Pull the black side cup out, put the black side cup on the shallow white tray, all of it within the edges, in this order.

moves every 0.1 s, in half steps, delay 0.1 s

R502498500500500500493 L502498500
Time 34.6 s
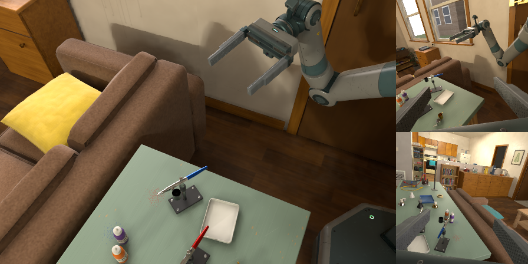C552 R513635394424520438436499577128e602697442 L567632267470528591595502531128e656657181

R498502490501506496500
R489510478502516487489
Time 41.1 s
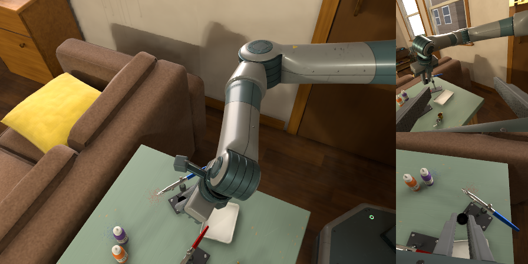C552 R483681334458588523547500588021e534630400 L567632267470528591595502531128e656656181

hold
R502496500
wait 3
R526500507500496500500e501482514
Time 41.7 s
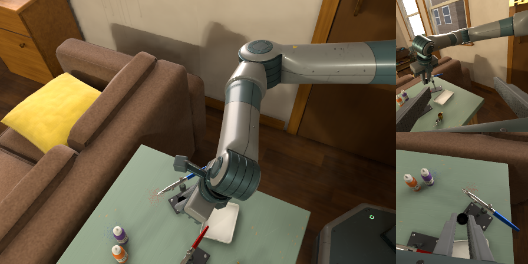C552 R483680333458588523547500588021e534630400 L567632267470528591595502531128e656656181

R554506514500490500500e506484531
R587520516500486500500e510496541
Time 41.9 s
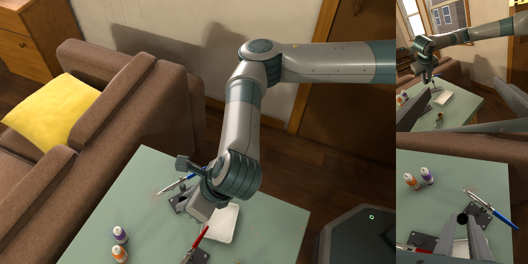C552 R484680334457588522546500589021e534630400 L567632267470528591595502531128e656656181

R608538511500484500500e512514538
R609564497500484498500
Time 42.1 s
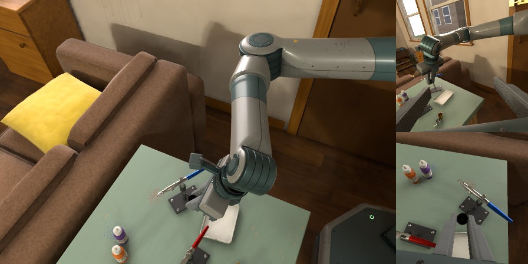C552 R491682335456587520543501590021e535628404 L567632267470528591595502531128e656656181

R597582485502484498500
R569584478502484498500
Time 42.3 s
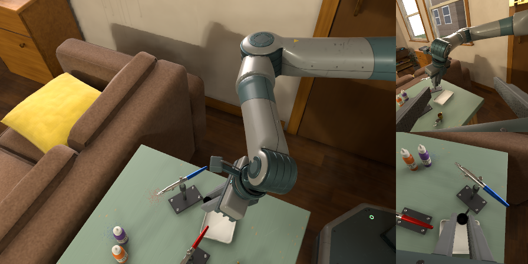C552 R500687335455587518538501592021e536630407 L567632267470528591595502531128e656656181

R543574479500486498500
R522548488
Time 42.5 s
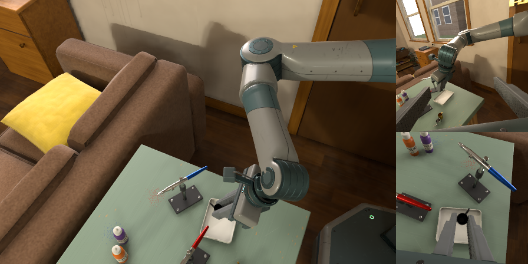C552 R505694333454587517534500594021e536634407 L567632267470528591595502531128e656656181

hold
R506508499500498500500
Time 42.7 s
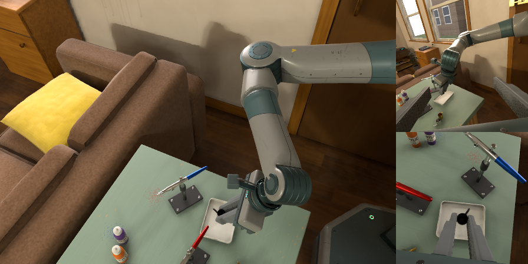C552 R507698332454588515532500595021e537637407 L567632267470528591595502531128e656656181

R502500500
hold
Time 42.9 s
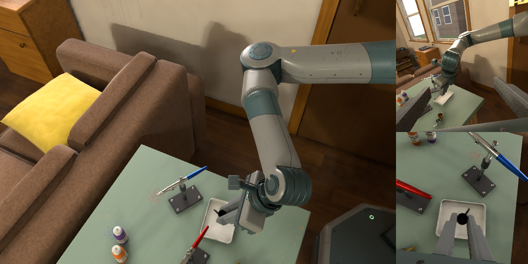C552 R507699332454588515532500595021e537638407 L567632267470528591595502531128e656656181

hold
R502514500
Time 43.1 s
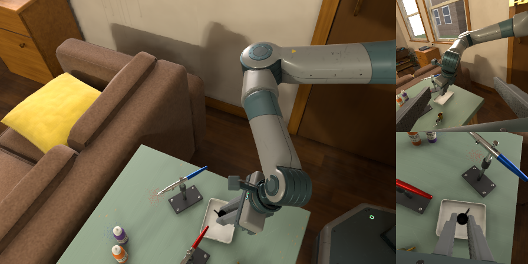C552 R507699332454588515531500595021e537638407 L567632267470528591595502531128e656656181

R502528502
R502534502
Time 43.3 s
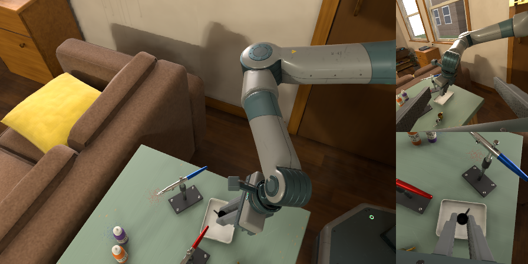C552 R507700332454588515531500595021e537638406 L567632267470528591595502531128e656656181

R500528500
R502520500
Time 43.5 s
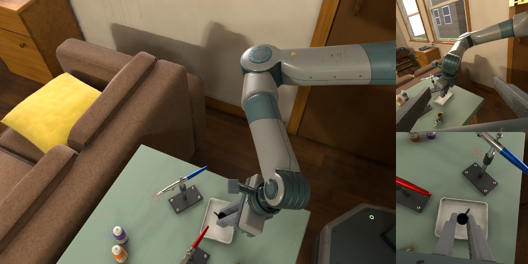C552 R507703332454588515531500595021e537639406 L567632267470528591595502531128e656656181

R502514502
hold
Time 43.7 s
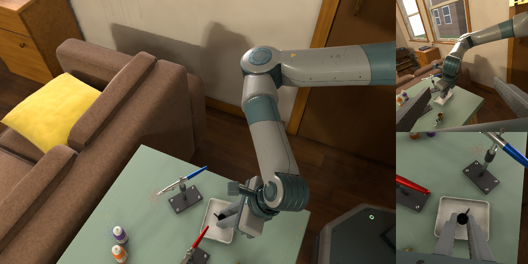C552 R507705332454588515531500595021e537641406 L567632267470528591595502531128e656656181

hold
hold
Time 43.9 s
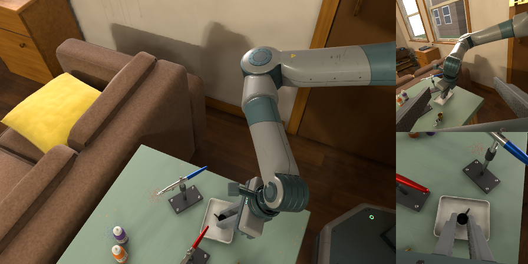C552 R507705332454588515531500595021e537641406 L567632267470528591595502531128e656656181

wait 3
R502498500500500500516
hold
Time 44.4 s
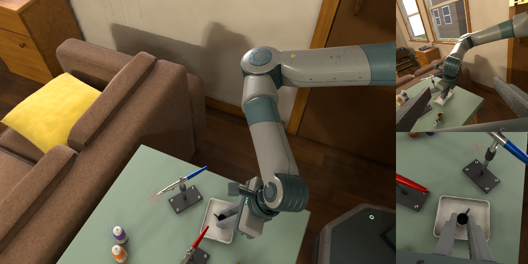C552 R507706332454588515531500595021e537641406 L567632267470528591595502531128e656656181

hold
hold
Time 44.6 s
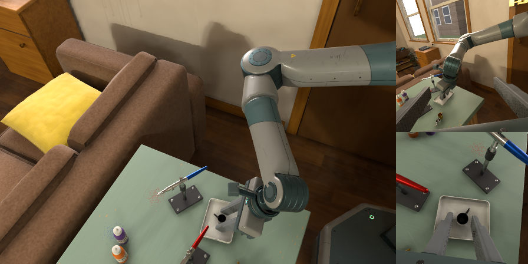C552 R507706332454588515531500595037e537641406 L567632267470528591595502531128e656656181

R504488499
R508472498
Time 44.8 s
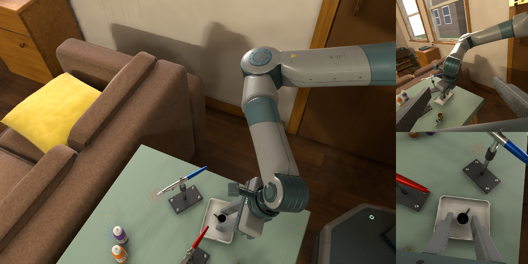C552 R507706332454588515531500595037e537641406 L567632267470528591595502531128e656656181

R514444497
R521414494e488454492
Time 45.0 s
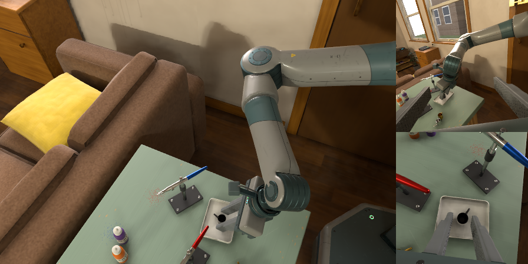C552 R507703332454588515531500595037e537641406 L567632267470528591595502531128e656656181

R527392491e483420487
R531380490e481388487
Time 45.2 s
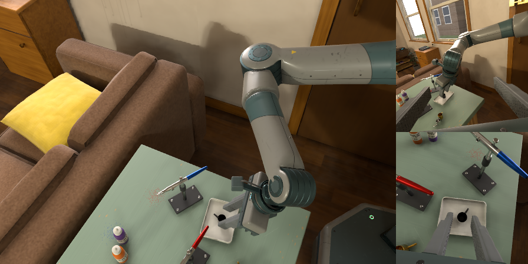C552 R509697331454588515531500595037e537638406 L567632267470528591595502531128e656656181

R529388492e485376485
R526406495e491388487 Le494502503
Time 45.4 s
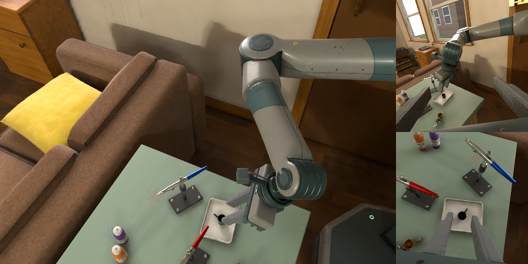C552 R511687330454588515531500595037e535630405 L567632267470528591595502531128e656656181

R518432498e496416491
R512460500
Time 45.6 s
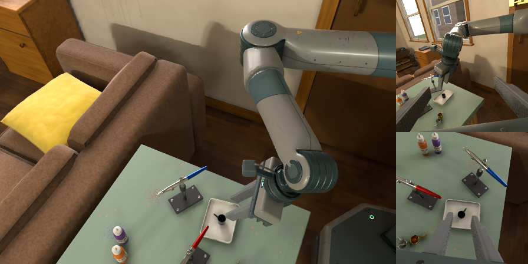C552 R513680330454587515531500595037e534620404 L567632267470528591595502531128e656657181

hold
hold
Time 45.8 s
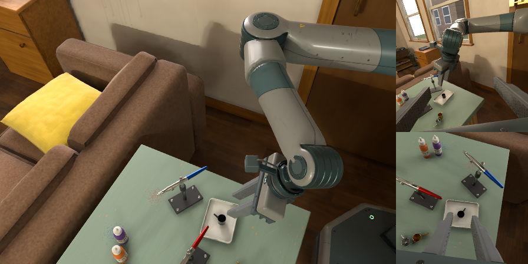C552 R514677330454588515531500595037e534615404 L567632267470528591595502531128e656657181

R502496500
hold
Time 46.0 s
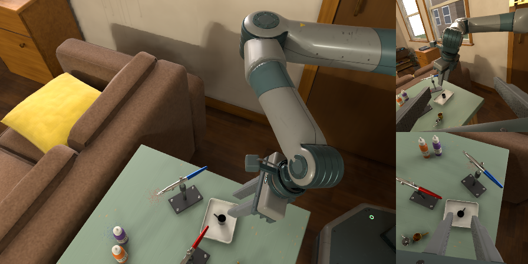C552 R514677330454588515531500595037e534614404 L567632267470528591595502531128e656657181

hold
hold
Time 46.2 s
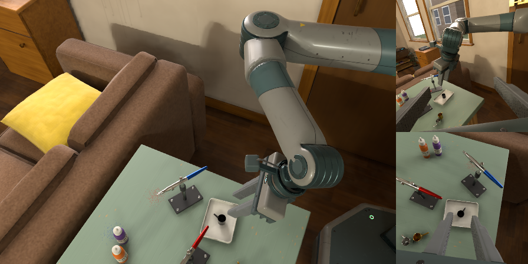C552 R514676330454588515531500595037e534614403 L567632267470528591595502531128e656657181

hold
hold
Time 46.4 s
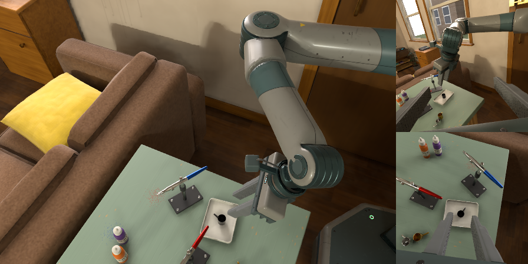C552 R514676330454588515531500595037e534614403 L567632267470528591595502531128e656657181

hold
hold
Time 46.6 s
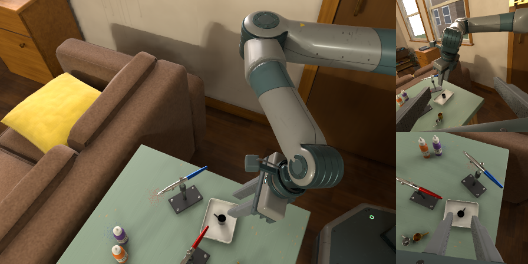C552 R514676330454588515531500595037e534614403 L567632267470528591595502531128e656657181

done
